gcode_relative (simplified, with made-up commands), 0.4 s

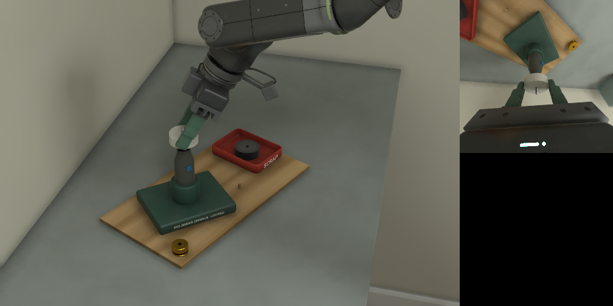R 680 -197 169, 46 12 -88, -25 97 0, 49. Camera 356 798 828, 20 -81 -56, -97 -24 0

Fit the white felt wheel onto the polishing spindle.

G91 G1 X-0.4 Y-0.3 Z-0.2 A0.0 B0.0 C0.0 S64.0
